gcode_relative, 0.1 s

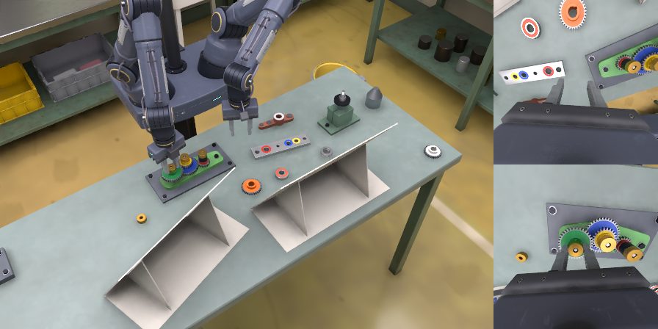R 390 -236 932, 0 0 -100, -18 98 0, 29. L 423 12 982, 0 0 -100, -47 -89 0, 45. Base. Camera 1388 -551 2091, -56 34 -75, 54 84 -3

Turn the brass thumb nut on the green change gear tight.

T1 G91 G1 X0.0 Y0.0 Z0.0 A0.0 B0.0 C0.0 S42.9
